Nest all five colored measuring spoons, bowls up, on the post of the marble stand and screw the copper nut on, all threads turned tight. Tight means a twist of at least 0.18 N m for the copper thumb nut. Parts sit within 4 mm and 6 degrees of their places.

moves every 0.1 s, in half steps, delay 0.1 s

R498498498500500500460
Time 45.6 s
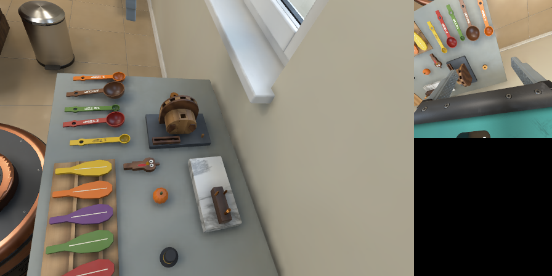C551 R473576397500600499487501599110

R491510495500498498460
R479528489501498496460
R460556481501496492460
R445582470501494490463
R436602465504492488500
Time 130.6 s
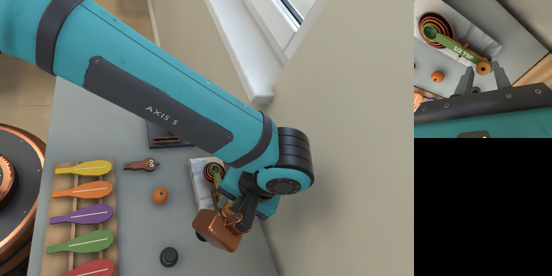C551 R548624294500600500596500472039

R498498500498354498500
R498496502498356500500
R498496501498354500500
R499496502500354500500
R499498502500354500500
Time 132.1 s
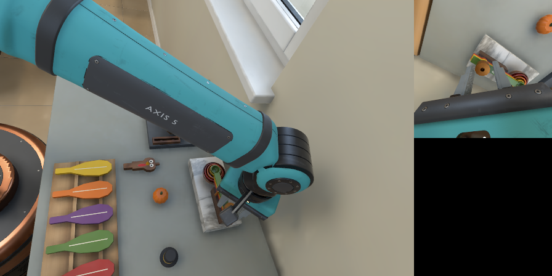C551 R548625294500600500404500529039

R498496502498356500500
R498498500498364500500
R500498502498382500500
R499496502500414500500
R499496502500452500500
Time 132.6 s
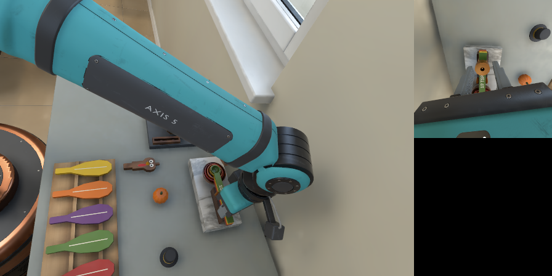C551 R548625294501600500421500438039

R499496502500480500500
hold
R499498501500500500461
hold
hold
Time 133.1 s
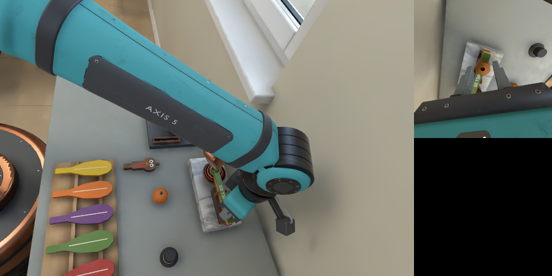C551 R548624294500600500431500428028

hold
R497498500500516500500
R497498500500542500500
R497498500500578500500
R497498500500608500500
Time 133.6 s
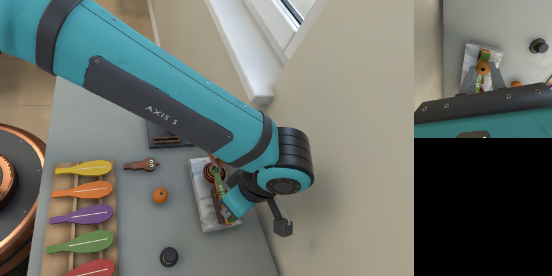C551 R548624294500600500419500442027

R497498500500630500500
R497498501502642501500
R498498501502646501500
R496498502502648500500
R496498501500646500500
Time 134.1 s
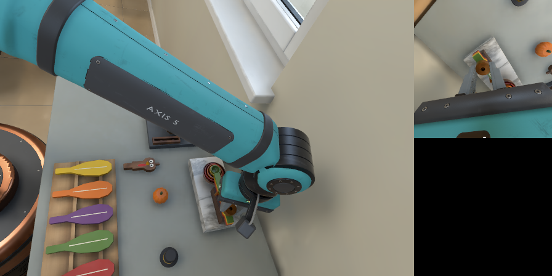C551 R548625294500600500406500534027

R496498501500646500500
R496498500500646500500
R496496501500646500500
R497496501500646500500
R497496501500646500500
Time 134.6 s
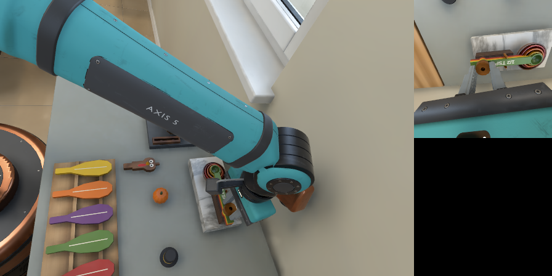C551 R548625294500600500482500598027

R496496501502646500500
R496496502502646500500
R496496501502646500500
R496496502500646500500
R497496502500646500500
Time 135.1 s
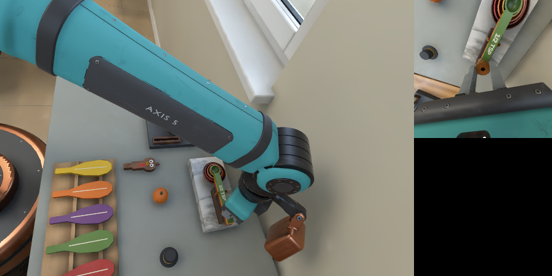C551 R548625294501600500576500565027

R496496502502646501500
R496496503502646501500
R498496501502646501500
R496496502502646500500
R496496503502646500500
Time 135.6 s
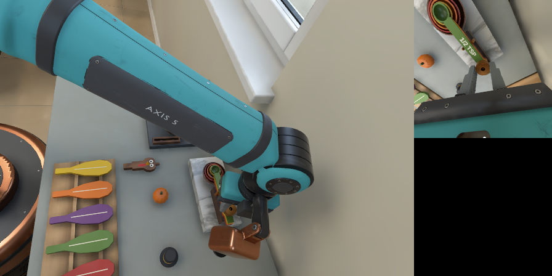C551 R548625294501600499594499467027

R496496501502644499500
R497496502503644501500
R497496503501636501500
R496496502502618501500
R497496501502586501500
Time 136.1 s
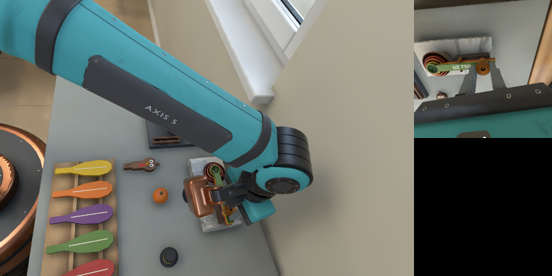C551 R548625294501600499524499403027

R498496501502550500500
hold
hold
hold
hold
R498496502502500500512
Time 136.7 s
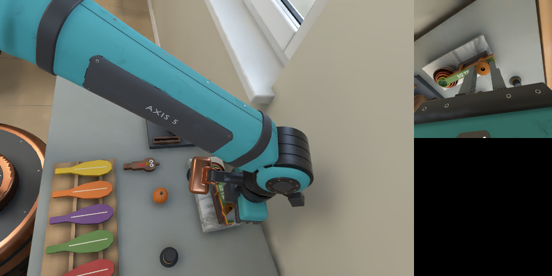C551 R548625294501600499502499400027

hold
hold
hold
R498498502500486500500
R498496502500460500500
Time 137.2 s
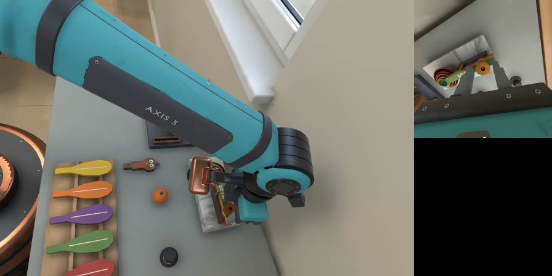C551 R548625294500600500503500400039

R498496502498428500500
R498496502498398500500
R498498502498378500500
R497498501500368500500
R497498501500366500500
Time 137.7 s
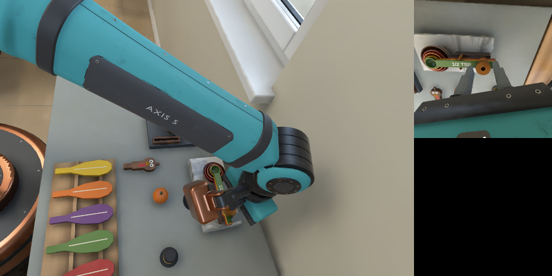C551 R548625294500600500566500425039

R497496500498366499500
R498496501499366498500
R498496501499366498500
R499498502498364499500
R498498502498364498500
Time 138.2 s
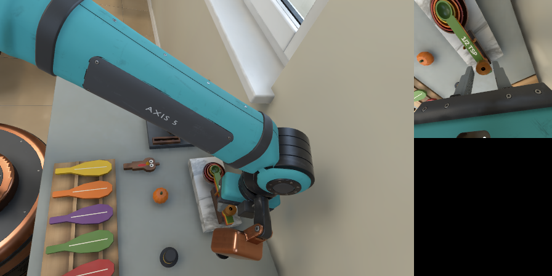C551 R548625294500600500599500511039

R498496502498364500500
R497496501500366500500
R497496501500366500500
R497498500500366500500
R498496501499366498500
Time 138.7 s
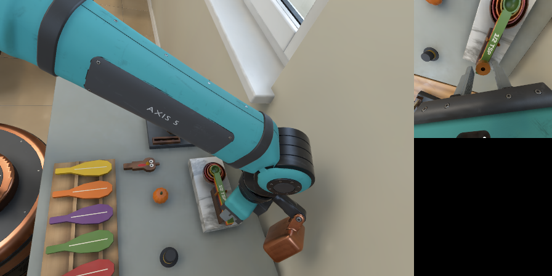C551 R548624294500600500547500588039

R498498501499366498500
R499498503499364498500
R498498502500364500500
R498496502500364500500
R498496501500366500500
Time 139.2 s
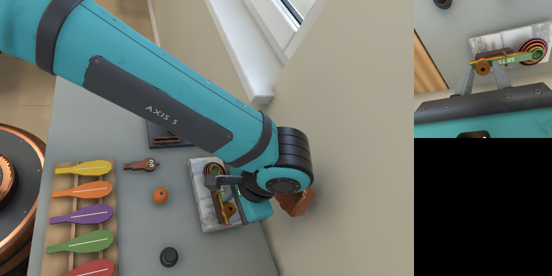C551 R548625294500600500454500589039

R497496501500366500500
R497496500500366500500
R498498501500374500500
R498498501500390500500
R498498501500420500500
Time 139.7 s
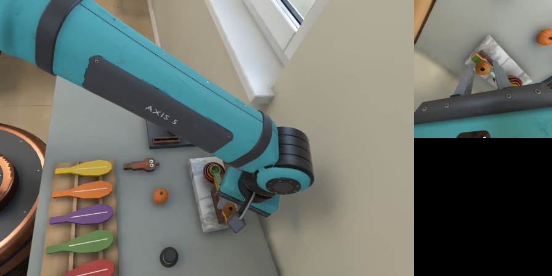C551 R548625294500600500402500517039

R498496500500454500500
hold
hold
R498498502500500500461
hold
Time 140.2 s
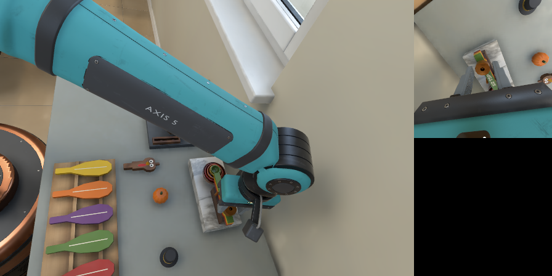C551 R548624294500600500400500497034

hold
R498498502
R498498502500514500500
R498498502500540500500
R498498502500572500500
R498498502500602500500
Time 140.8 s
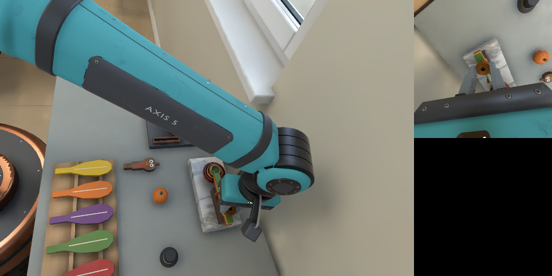C551 R548624294500600500400500509027

R498498502500622500500
R499498503500632500500
R499498503502634499500
R498498501502634499500
R499498502501634498500
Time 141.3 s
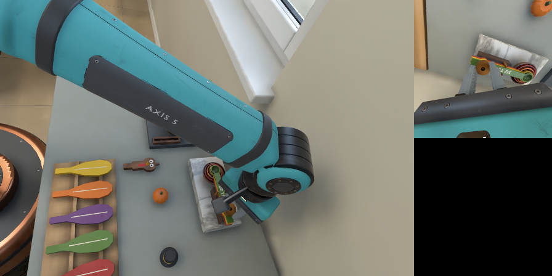C551 R548624294500600500443501582027

R499498502500634500500
R497498501502634501500
R498498502502636500500
R498498502502636500500
R499496502500636500500
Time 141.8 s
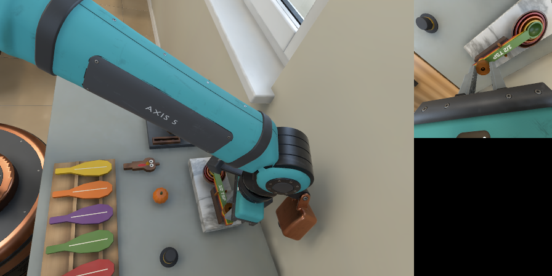C551 R548625294500600500535500594027

R499496503500634500500
R498496501500634500500
R499496501500634500500
R499496502503636499500
R497496501503636499500
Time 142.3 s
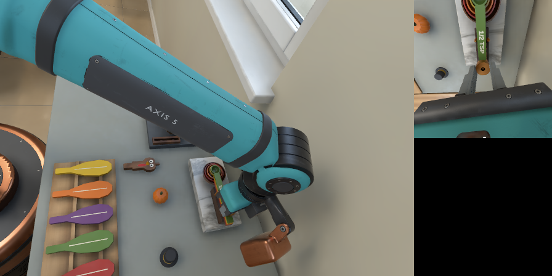C551 R548625294500600499597500525027

R498496502502636500500
R498496502500634500500
R499496502500634500500
R498496501500634500500
R498496501503634500500
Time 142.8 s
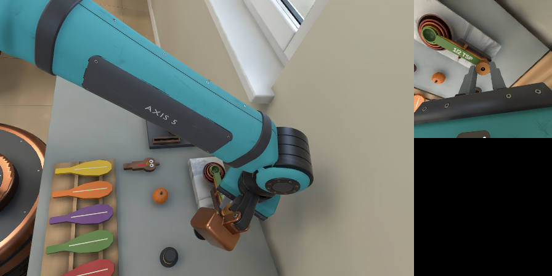C551 R548625294501600499576499435027

R499496501503626500500
R497496501503610499500
R497496501502580501500
R498496501502546500500
hold
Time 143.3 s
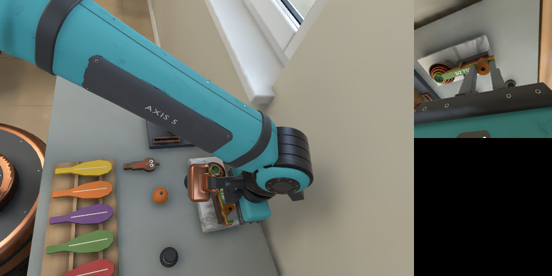C551 R548625294501600499507499400027

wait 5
R498498502
hold
hold
R498498502500500500512
hold
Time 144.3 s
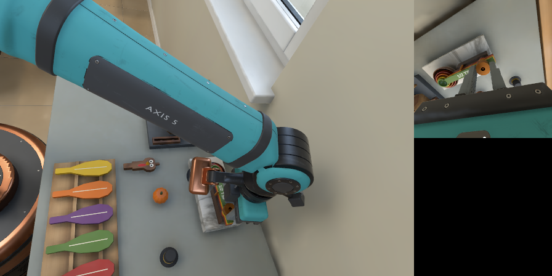C551 R548625294500600499503499400037

hold
hold
R498496502500486500500
R498496502500462500500
R498496502500428500500
R498498502500398500500
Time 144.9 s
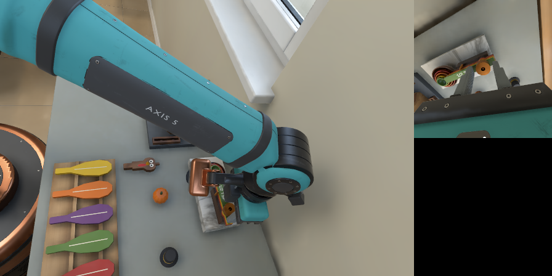C551 R548625294500600500514500401039

R498498502500378500500
R497498501498370499500
R497496501498366499500
R499496502498366499500
R498496501499364498500
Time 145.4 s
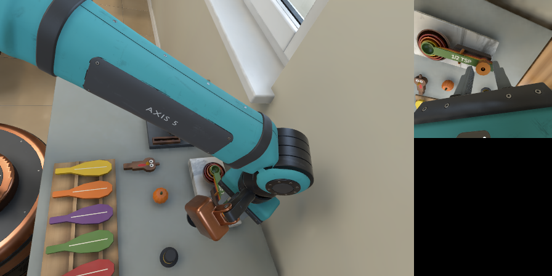C551 R548625294500600500585500447039

R498498501499364498500
R498498501498364499500
R498496502498366500500
R498496502498366500500
R497496501500366500500
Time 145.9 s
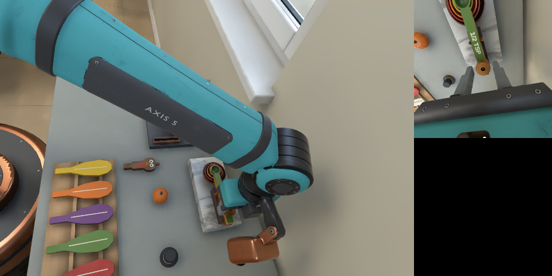C551 R548625294500600500592500539039

R497498501500366500500
R497498500498366499500
R498498501499366498500
R498496501499364498500
R499496503500364500500
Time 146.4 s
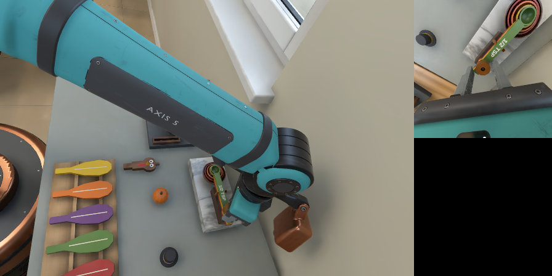C551 R548625294500600499520501598039

R498496502500364500500
R498498502500366500500
R498498501500366500500
R497498501500366500500
R499496502500366500500
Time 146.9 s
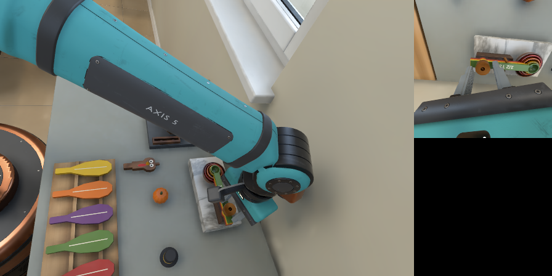C551 R548625294500600500431501572039

R498496501500374500500
R498496501500390500500
R498498501500420500500
R498498500500454500500
hold
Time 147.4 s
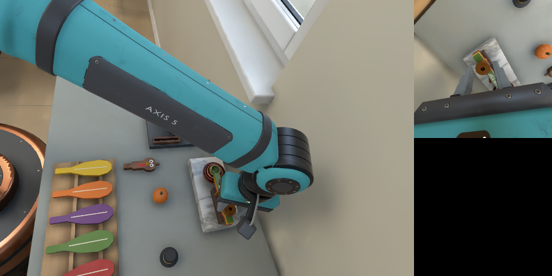C551 R548625294500600500400500502039

hold
R498496502500500500461
hold
hold
hold
hold
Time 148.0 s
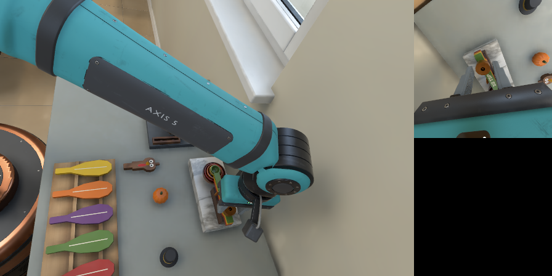C551 R548625294500600500400500497028

hold
R498498502500514500500
R498498502500540500500
R498498502500574500500
R498498502500604500500
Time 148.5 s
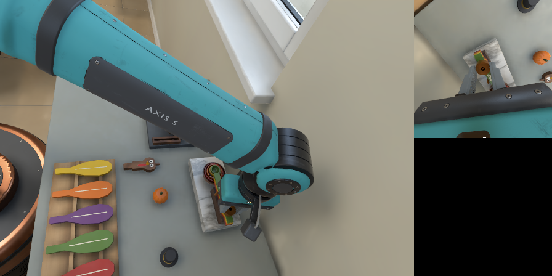C551 R548625294500600500400500509027

R498498502500622500500
R498498501500632500500
R498498501500636500500
R498498501502638499500
R499498502501636498500
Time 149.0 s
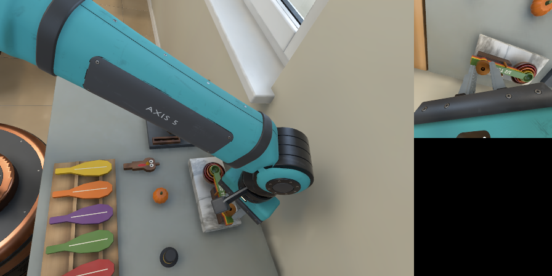C551 R548625294500600500444501583027

R497496501501636498500
R498496501500636500500
R498496502502638500500
R498496502502638500500
R499496502502638499500
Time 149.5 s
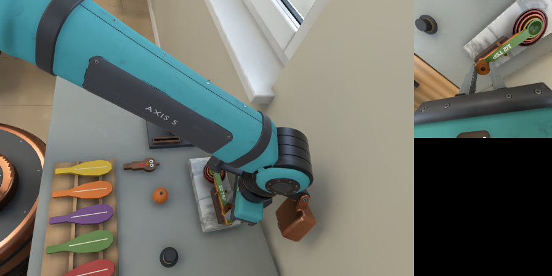C551 R548625294501600500537500593027

R498496501502636499500
R498496501500636500500
R499496502502636501500
R499496502502638501500
R497496501502638501500
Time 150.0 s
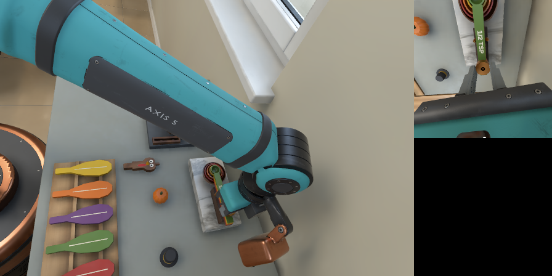C551 R548625294500600500598500521027

R498496502500638500500
R498496502500628500500
R499496502502610499500
R499496503502580499500
R498496501502548499500
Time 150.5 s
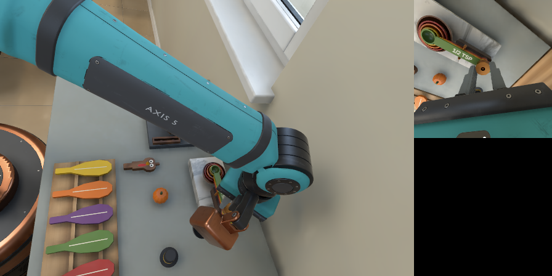C551 R548625294500600500577499437027

R499496501500522500500
hold
hold
hold
R499496501500502500523
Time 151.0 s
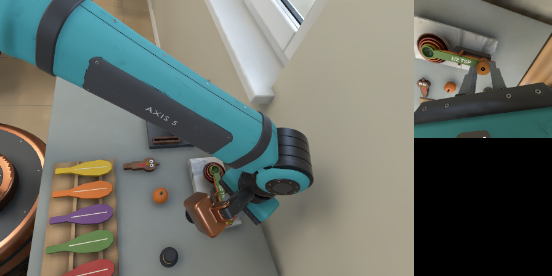C551 R548625294500600500568500427027

hold
hold
hold
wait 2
R497476503
R497450503
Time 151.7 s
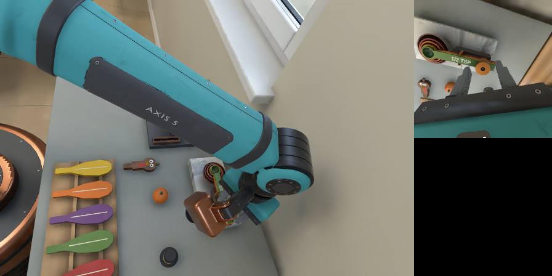C551 R548625294500600500567500426050

R497418503
R497402500
R499406501
R499422501
R499452501
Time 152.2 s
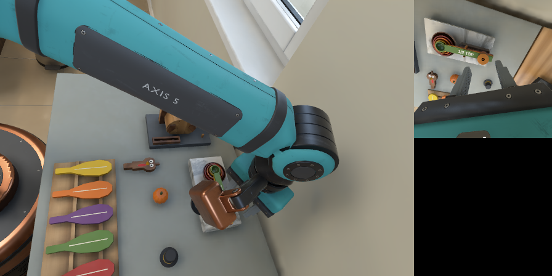C551 R548609294500600500567500426050

R499474501
hold
hold
hold
hold
